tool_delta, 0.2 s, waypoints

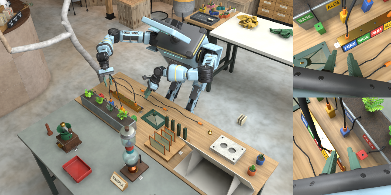R -344 1314 1657, 16 85 -50, -91 -7 -40, 28. L -66 1320 1524, -50 85 -18, -11 14 98, 28. Base. Camera 1445, -3 66 75, 100 5 0

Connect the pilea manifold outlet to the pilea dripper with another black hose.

R487488475501483495500 L494493478500485512500 B500500500
